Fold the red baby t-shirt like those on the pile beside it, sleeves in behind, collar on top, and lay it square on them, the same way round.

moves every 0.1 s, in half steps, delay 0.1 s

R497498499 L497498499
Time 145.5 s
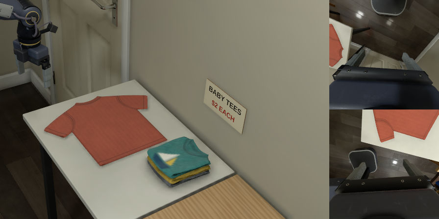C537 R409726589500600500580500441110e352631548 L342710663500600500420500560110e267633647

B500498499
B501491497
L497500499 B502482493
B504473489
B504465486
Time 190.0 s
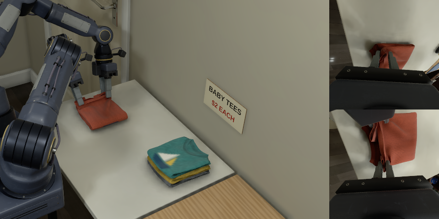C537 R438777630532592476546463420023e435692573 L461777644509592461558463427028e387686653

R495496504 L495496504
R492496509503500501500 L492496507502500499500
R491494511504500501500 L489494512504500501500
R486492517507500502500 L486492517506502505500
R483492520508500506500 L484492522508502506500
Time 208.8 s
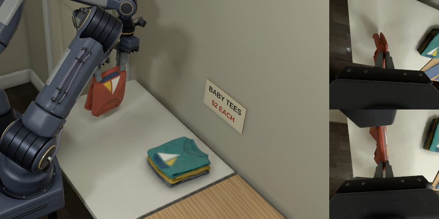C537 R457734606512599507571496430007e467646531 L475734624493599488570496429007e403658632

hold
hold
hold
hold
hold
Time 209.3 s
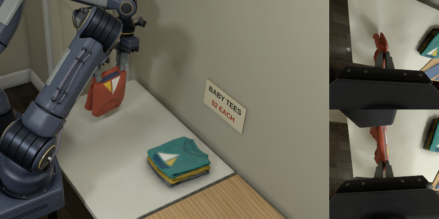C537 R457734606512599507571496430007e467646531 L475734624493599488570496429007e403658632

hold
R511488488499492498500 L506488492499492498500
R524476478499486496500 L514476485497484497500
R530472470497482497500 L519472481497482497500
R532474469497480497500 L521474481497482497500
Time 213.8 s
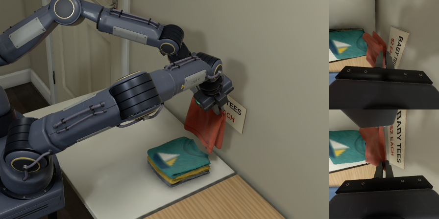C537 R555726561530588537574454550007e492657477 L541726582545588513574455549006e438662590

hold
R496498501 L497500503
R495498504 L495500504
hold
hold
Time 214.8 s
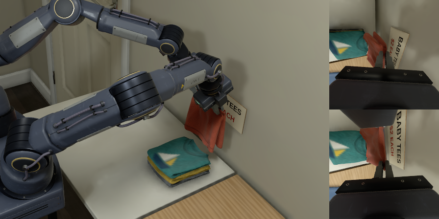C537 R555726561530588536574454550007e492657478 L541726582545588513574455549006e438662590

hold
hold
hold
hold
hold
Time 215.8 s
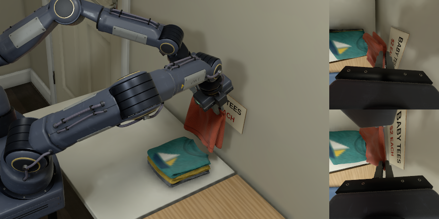C537 R555726561530588537574454550007e492657478 L541726582545588513574455549006e438662590

R501510502 L501510502
R503522503 L504522505
R504528505 L504528507
R501524504 L502524506
R499520503 L498522501
R498518501e511516501 L498520501
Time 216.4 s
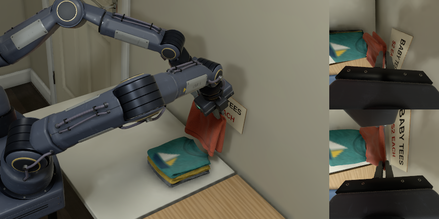C537 R556732562530588537574454550007e494660479 L542732583545588513574455549006e440665591

R498516501 L498514501
R498512501 L496512501
R494508500 L493508498
R490504495 L490506495
R484502490501500497500 L484502490501500497500
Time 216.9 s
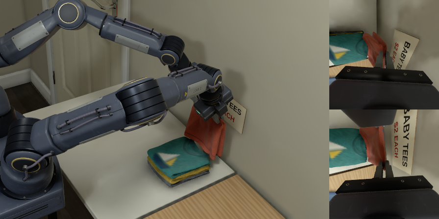C537 R556736562530588537574454550007e495661478 L542736583545588513574455549006e440666591

R479502486 L477500488
R474502485501500497500 L472500486501500497500
R472502484501500497500 L472502486501500497500
R474502485501500497500 L474502485503500497500
R474504485501500497500 L474504485
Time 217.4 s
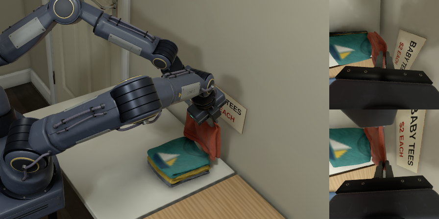C537 R550737558532587538573452549007e491657475 L536737579547587514574453548006e436660590

R477504486 L476504484501500497500
R477504486501500497500 L477506486
R477504488 L478506490501498497500
R477506488501500497500 L478506490
R479508488 L477508486501500497500
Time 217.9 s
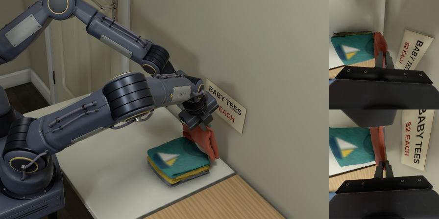C537 R545739555533586539572450548007e488653472 L531739576549586516572450548006e434656587

R479508488501500497500 L477508488
R479508488 L479508488501500497500
R477510488501498497500 L479510488
R479512488501498497500 L477512488501500497500
R479514488501500497500 L477514488501500497500
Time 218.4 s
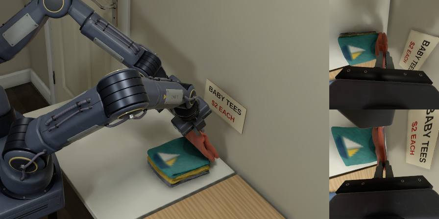C537 R540742551535585540571448548007e485651471 L526742573550585517571449547006e432653584

R479514488501500497500 L479514488501500497500
R477516488501500497500 L480518490501500497500
R477520488503500497500 L479520488503500497500e499498484
R480520490 L477520488
R487512493501500497500 L485512492
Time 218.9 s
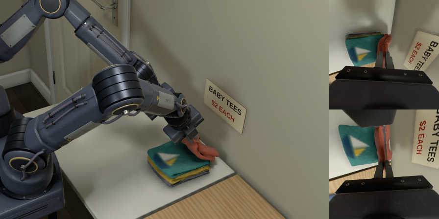C537 R535747548536583542570446547007e482648471 L521747569552583518570446546006e431651580

R493502498
hold
hold
L498498501499500498500
hold
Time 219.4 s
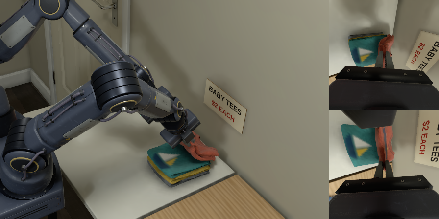C537 R534748547537583542570445547007e482648472 L520748569553583518570446546006e431651579

hold
hold
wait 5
R490506495 L488506495
R482516489499500498500e499494509 L482514489501500497500
R477520488501500497500e496492514 L479518486
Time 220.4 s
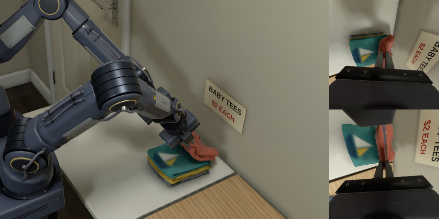C537 R532750546538583542569445547007e482647473 L518750567553583518570445546006e431651577

R479518488501500497500e496490520 L479520488501500497500
R482518489501500496500e498494515 L481520491
R482518489e504502505 L480518490501500497500
R480520490e512516486 L480518490
R481518491502500499500e518524471 L482518491503500497500
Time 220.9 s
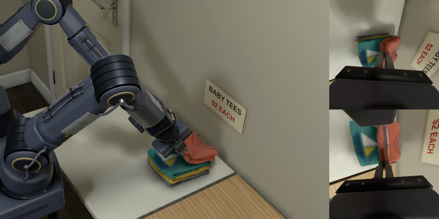C537 R528755543539582542568443546007e482647474 L514755564555582519569443545006e430650569

R484518490501500497500e519530467 L483518493
R485516492501500497500e517530467 L484516490501498497500
R485518492501500497500e518530469 L485516492501498497500
R485516492503500497500e516530472 L485518492501500497500
R487516492e514530472 L485518492501500497500
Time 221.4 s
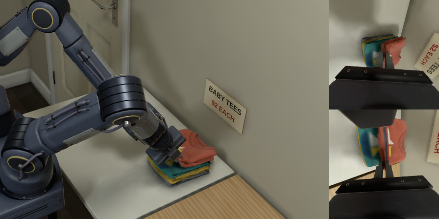C537 R524761541541580544567441545007e486654466 L510761562556580521567441545006e430651560

R487516493501500496500e515530474 L486516494501500497500
R487516493501500496500 L487514493503500497500
R487514493503500497500 L487514493
R487514493 L487516493501500497500
R488514495501500497500 L488514495501500497500
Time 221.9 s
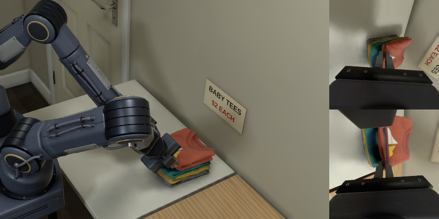C537 R522765539542579545566439544007e489662459 L508765560558579522566439544006e429654550

L491508499501500497500
hold
R498498501
hold
hold
R495500497 L496500499
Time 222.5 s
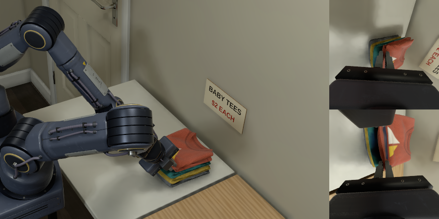C537 R521766539543578545565438544007e490664458 L507766560558578522566438543006e428655546

R493500498 L493500498
R491500499 L491502497
R491500497 L491502497
R492500496 L491502497
R493500498 L492500496
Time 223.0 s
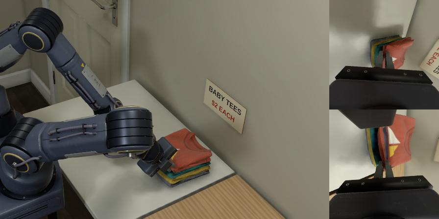C537 R520766538543578545565438544007e490665457 L506766559558578523566438543006e428656543

hold
R496500499 L496500501
hold
hold
R498498501
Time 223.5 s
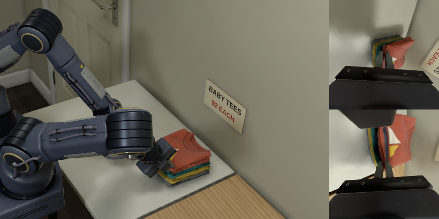C537 R519767538543578546565438544007e490665456 L505767559558578522566438543006e427656543

R498498501500500500509 L496498501500500500509
hold
R497496499500500500517 L496496499500500500518
hold
R496496499499500498516 L496496499500500500507
R496496499
